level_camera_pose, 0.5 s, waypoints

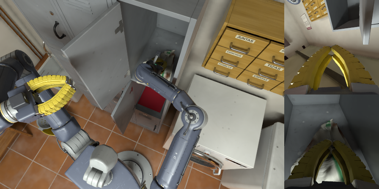R 115 983 633, 50 59 63, 77 2 -63, 1. L -207 466 234, 89 -3 46, -46 -17 87, 0. Camera 2229, -1 92 39, 100 1 0
R529746408550559563577502437001 L448617309589497546454483587000

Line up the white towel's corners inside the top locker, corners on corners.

R529744409550558565578502438000
